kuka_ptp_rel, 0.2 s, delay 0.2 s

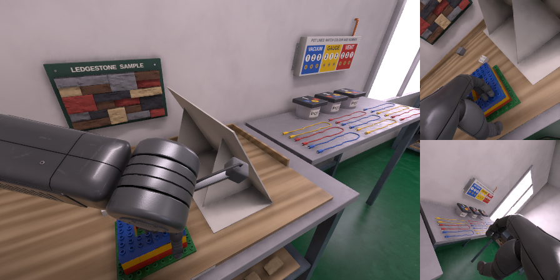R joints 148 70 -83 116 67 -97 55, 452 -374 360, 49 -18 -86, 80 -30 52, 50, tips 15 15 124, 24 80 126, 6 80 125, -10 40 66, -21 39 60. L joints 133 28 -98 127 92 -97 123, 389 83 99, -8 -4 -100, -88 -47 9, 50, tips 15 -14 124, 23 -79 125, 6 -79 125, -10 -41 64, -21 -39 57. Torso joints 177. Base. Camera 176 0 425, 87 4 -48, 4 -100 -1

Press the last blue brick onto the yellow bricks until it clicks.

R: PTP_REL {A1 0.01, A2 -0.07, A3 -0.01, A4 -0.13, A5 -0.01, A6 0.02, A7 -0.05}
R: GRIP(50.3)
L: PTP_REL {A1 -0.61, A2 -0.10, A3 -0.37, A4 0.27, A5 -0.62, A6 0.24, A7 0.49}
L: GRIP(50.7)
L: SET_index({index_x 0.0, index_y -1.0, index_z -0.1})
L: SET_ring({ring_x 0.1, ring_y 0.0, ring_z 1.2})
